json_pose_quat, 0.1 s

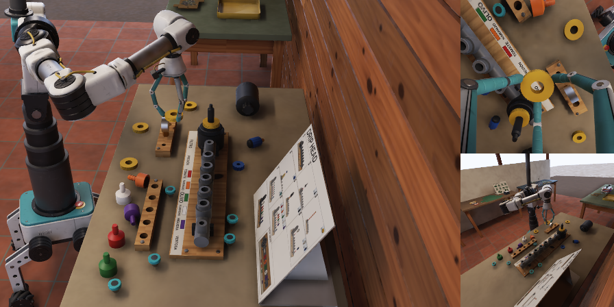R 432 -412 183, 0 0 -100, -14 99 0, 52, tips 0 -33 198, 28 17 199, -26 16 199. Base. Camera 132 -1836 1024, 27 78 -56, 95 -31 2
{"arm": {"position": [0.432, -0.412, 0.183], "rotation": [0.000, -0.072, 0.997, 0.001], "gripper": 0.052, "thumb": [0.000, -0.033, 0.198], "index": [0.028, 0.017, 0.199], "middle": [-0.026, 0.016, 0.199]}, "base": [0.000, 0.000, 0.000]}

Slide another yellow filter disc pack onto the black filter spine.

{"arm": {"position": [0.489, -0.394, 0.212], "rotation": [0.001, -0.077, 0.997, 0.001], "gripper": 0.037, "thumb": [0.000, -0.018, 0.195], "index": [0.008, 0.005, 0.194], "middle": [-0.006, 0.003, 0.193]}}
